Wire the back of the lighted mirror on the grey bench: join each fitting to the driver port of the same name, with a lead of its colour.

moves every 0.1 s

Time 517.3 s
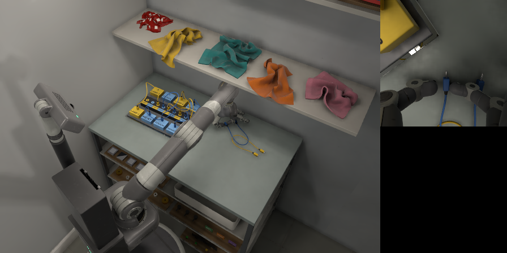C548 R554844564503600505594495535020t500478658i530624658m500520660r470623659e501764477

hold
R499500499
hold
hold
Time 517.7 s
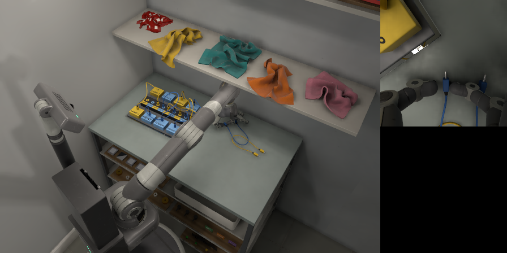C548 R553844564500600504593499536019t500478657i530624658m500520660r470623659e501765477

R503501500500498500500t500505500i500501499m500496500r500502498
R505501501500496500500t500506500m500495500
R503502501
R501502500m500495500
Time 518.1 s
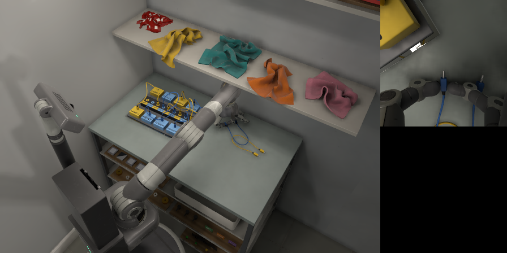C548 R555845564500600504592499539010t500483657i530623659m500516660r470622659e502766478

Rt500503501m500496501
Rt500500499m500497499r500502498
Rt500505497i500499501m500490494r500499500
Rt500510493i500495504m500482488r500496503
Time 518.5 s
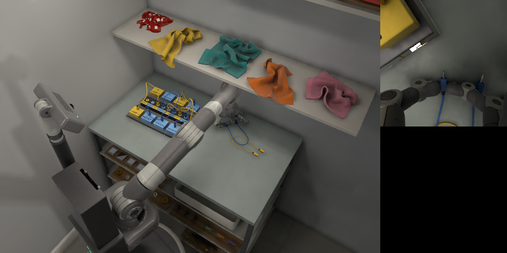C548 R555845564500600504592499539006t500484657i530622660m500513659r470620661e502766478

Rt500511493i500492507m500481488r500493505
Rt500512494i500491507m500481489r500492506
Ri500492506r500492506
Rt500512494i500492506r500493505
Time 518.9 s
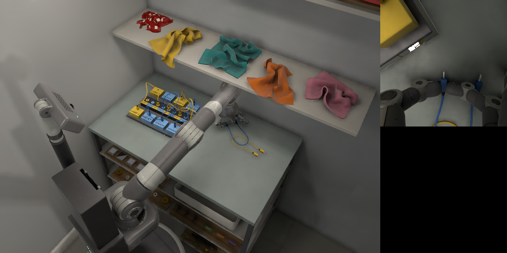C548 R555844564502600504592497539005t500485656i530614666m500513659r470615665e502766478

Ri500493505m500480489r500493505
R499499500
R499494499
R495490493498500502500
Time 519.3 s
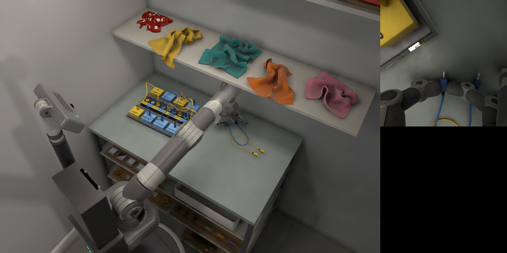C548 R555842563501600504592497539005t500485656i530608670m500513659r470607671e501765478

R490486484
R483485472498501500500
R478486462497501499500
R473488456496500499500
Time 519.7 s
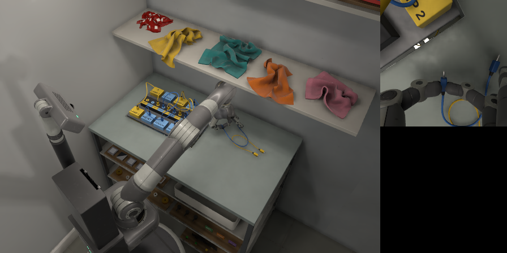C548 R547836550502600500592498539005t500485656i530607671m500513659r470604673e497752468

R471489453496500499500e478461463
R470489452496500498500e475464463
R471489451496500498500
R471489452495500499500
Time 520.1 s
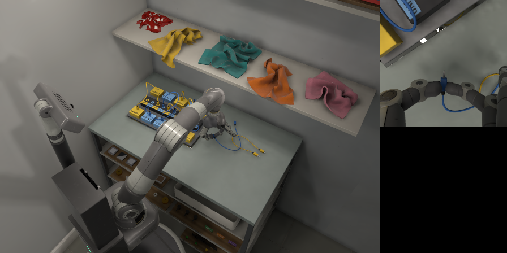C548 R533832529506600495592496539005t500485656i530607671m500513659r470604673e485735452

R471489452495500499500
R470488455496498499500
R470485460498494499500
R471481472500486500500
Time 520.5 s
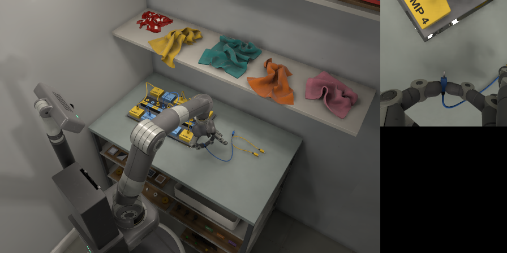C548 R522827512508599492590496543005t500485656i530607671m500513659r470604673e464724441

R472476483502479502500
R473472493503473504500
R473470499504468506500
R473469502504467507500
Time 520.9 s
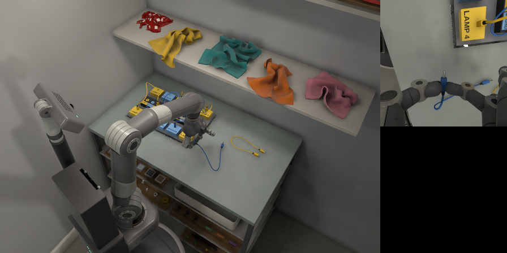C548 R509816508506600500567496574005t500485656i530607671m500513659r470604673e444719435

R473469503504467507500
R473468503503466508500
R472468503502465509500
R471470506501467508500
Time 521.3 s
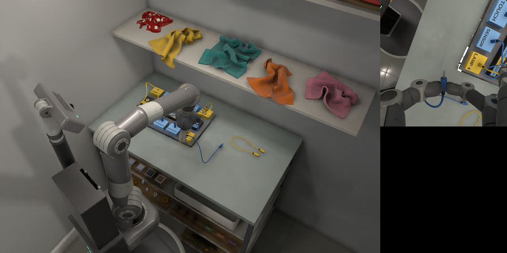C548 R495800509492600505516496599005t500485656i530607671m500513659r470604673e435719434

R468472509500469506500
R464478516500474503500
R459484524500480500500
R455488529500484497500
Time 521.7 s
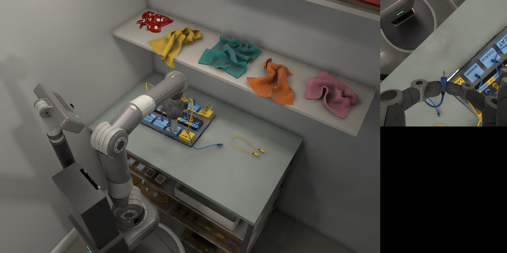C548 R478792518489599501480497598005t500485656i530607671m500513659r470604673e433719434

R454490531501486496500
R454491532502487495500
R454492533502488495500
R453492533503487496500
